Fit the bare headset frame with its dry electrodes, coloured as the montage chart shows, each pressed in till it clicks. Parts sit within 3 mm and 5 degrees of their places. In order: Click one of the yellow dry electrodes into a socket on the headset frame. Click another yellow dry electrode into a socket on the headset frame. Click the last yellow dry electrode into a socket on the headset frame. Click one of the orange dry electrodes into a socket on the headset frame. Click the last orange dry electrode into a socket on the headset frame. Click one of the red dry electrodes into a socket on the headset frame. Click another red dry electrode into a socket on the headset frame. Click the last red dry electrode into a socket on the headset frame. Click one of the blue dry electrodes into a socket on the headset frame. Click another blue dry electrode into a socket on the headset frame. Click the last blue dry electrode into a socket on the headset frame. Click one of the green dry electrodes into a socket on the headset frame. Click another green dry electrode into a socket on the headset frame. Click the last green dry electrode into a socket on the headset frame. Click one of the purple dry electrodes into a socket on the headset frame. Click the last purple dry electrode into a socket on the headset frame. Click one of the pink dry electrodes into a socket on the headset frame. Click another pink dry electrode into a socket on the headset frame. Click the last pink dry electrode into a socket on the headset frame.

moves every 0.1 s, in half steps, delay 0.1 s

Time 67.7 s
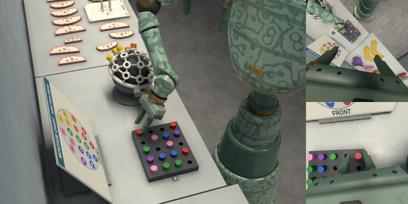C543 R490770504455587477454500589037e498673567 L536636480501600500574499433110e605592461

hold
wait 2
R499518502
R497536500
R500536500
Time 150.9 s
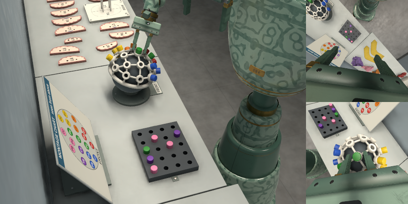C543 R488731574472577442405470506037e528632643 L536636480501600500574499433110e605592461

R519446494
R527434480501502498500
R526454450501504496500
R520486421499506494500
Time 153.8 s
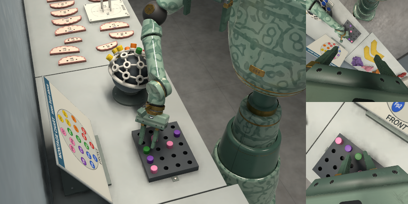C543 R497770482481587454408500539037e504684568 L536636480501600500574499433110e605592461

hold
R500510503
R500520503
R499528502
R500530500
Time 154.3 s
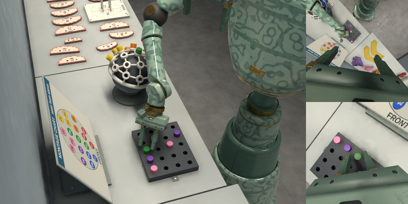C543 R497773482481587454408500539037e505685568 L536636480501600500574499433110e605592461

R502524501
R502514501
hold
hold
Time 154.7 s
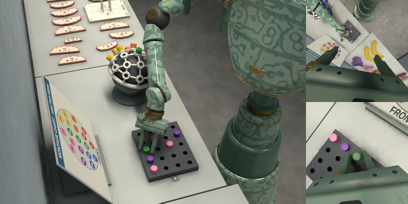C543 R497778482481587454408500539037e507687566 L536636480501600500574499433110e605592461

R500498500500500500475
hold
R500500500
hold
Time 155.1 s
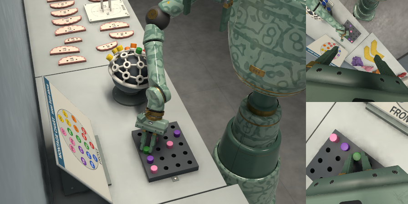C543 R497778482481587454408500539023e507687566 L537636480501600500574499433110e605592461

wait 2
R500480500
R502456501
R499426504500502500500
R496408512501504498500
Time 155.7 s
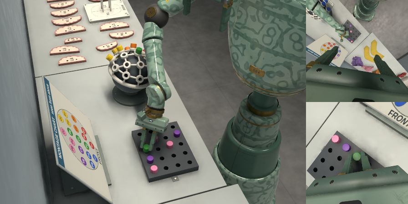C543 R497773482480587454408500539023e505685567 L536636479501600500574499433110e605592461

R486412537501508496500
R477424563502512494500
R471432578503518492500
R469436581505522493500
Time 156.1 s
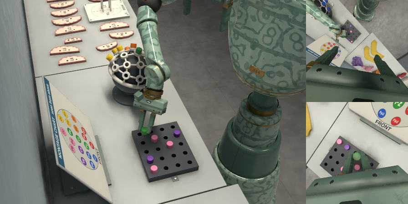C543 R494755490480587455410502544023e498675579 L536636479501600500574499433110e605592461

R468438583505522493500
R470438584506522492500
R470440584506522492500
R467442584505522493500
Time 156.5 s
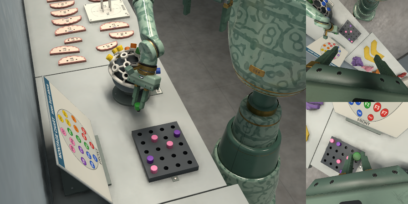C543 R488741507478589461419505558023e496663595 L536636480501600500574499433110e605592461

R467442584505524493500
R467442587506524492500
R467442587507522493500
R467444587507522493500
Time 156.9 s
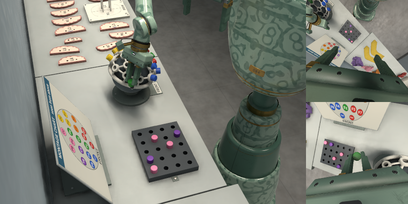C543 R481729526476592468430507571023e499652611 L536636480501600500574499433110e605592461

R466448589507522493500
R467452592507522493500
R469458596507522493500
R470468597506520495500
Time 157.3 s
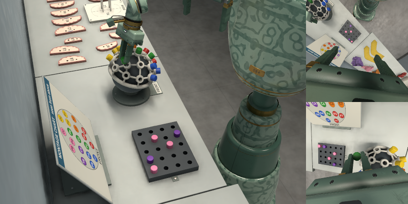C543 R474717545477594477443506582023e505642624 L536636480501600500574499433110e605592461

R476492596505516496500
R483512586505512496500
R495530555
R505540523503504500500
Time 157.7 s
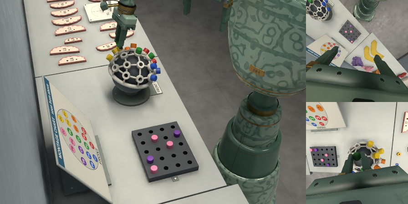C543 R469715565478596483453505588023e514635633 L537636480501600500574499433110e605592461

R508532506
R506516502
R504506501
hold
